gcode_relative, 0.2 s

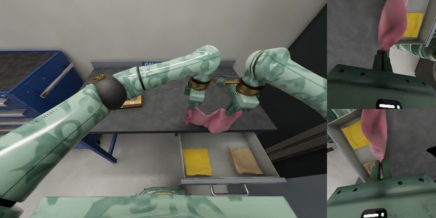R 423 -273 976, 0 0 -100, 100 -9 0, 8. L 459 -126 967, 0 0 -100, -97 22 0, 3. Base. Head 0 52. Camera 151 -1 1343, 62 0 -79, 0 -100 0

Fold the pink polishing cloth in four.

T1 G91 G1 X20.7 Y14.8 Z7.1 A0.0 B0.0 C0.0 S5.8
T2 G91 G1 X12.9 Y18.3 Z10.7 A0.0 B0.4 C2.0 S1.6
